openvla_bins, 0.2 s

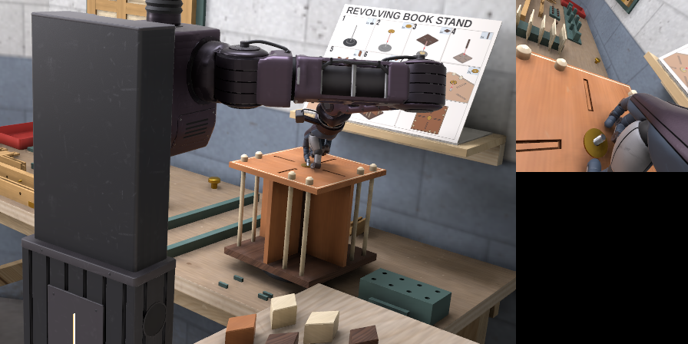R 115 -13 1728, -13 95 27, -18 -29 94, 27, tips 12 12 91, 13 66 92, 5 37 60, -8 33 52, -18 33 48. Base. Camera 696, 6 -96 -27

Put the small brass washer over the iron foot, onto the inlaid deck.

128 126 128 128 128 128 88 129 128 128 128 128 128 128 128 128 128 128 129 128 128 128 128 128 128
